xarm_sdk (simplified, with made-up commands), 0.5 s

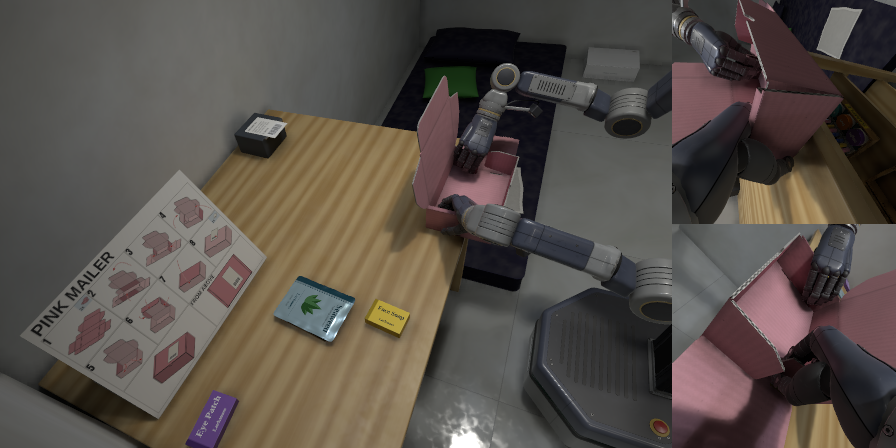R 560 -144 800, 24 3 -97, 4 100 4, 0, tips 20 43 122, 21 55 127, 5 52 125, -12 48 121, -27 47 109. L 570 86 798, 57 0 -82, 0 100 0, 8, tips 12 -37 124, 19 -59 124, 4 -62 125, -13 -64 121, -28 -62 109. Base. Camera 474 750 1613, 34 -56 -76, -91 -38 -14
right.set_servo_cartesian([560.3, -143.8, 799.8, 177.9, 13.7, 177.4])
right.set_gripper_position(0)
right.move_thumb(19.7, 43.3, 122.2)
right.move_index(20.6, 55.0, 126.7)
right.move_middle(4.8, 51.6, 124.5)
right.move_ring(-12.0, 48.1, 120.5)
right.move_little(-27.3, 47.4, 109.0)
left.set_servo_cartesian([569.6, 85.6, 798.1, 179.7, 35.0, 180.0])
left.set_gripper_position(75)
left.move_thumb(11.6, -36.9, 123.7)
left.move_index(19.1, -58.7, 123.7)
left.move_middle(3.8, -62.1, 124.7)
left.move_ring(-12.7, -64.3, 121.0)
left.move_little(-27.7, -62.1, 109.0)
base.move(0.0, 0.0, 0.0)

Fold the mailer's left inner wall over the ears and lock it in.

right.set_servo_cartesian([560.0, -149.8, 780.5, 179.3, 12.5, 177.2])
right.set_gripper_position(1)
right.move_thumb(20.4, 74.4, 104.1)
right.move_index(18.9, 29.6, 114.6)
right.move_middle(4.9, 41.3, 119.8)
right.move_ring(-11.4, 44.6, 119.0)
right.move_little(-27.2, 47.6, 108.9)
left.set_servo_cartesian([571.8, 87.3, 796.4, 179.9, 31.8, 179.3])
left.set_gripper_position(253)
left.move_thumb(14.7, -26.3, 123.8)
left.move_index(21.6, -72.9, 125.3)
left.move_middle(3.7, -68.1, 124.7)
left.move_ring(-12.7, -67.7, 122.0)
left.move_little(-27.7, -70.1, 109.0)
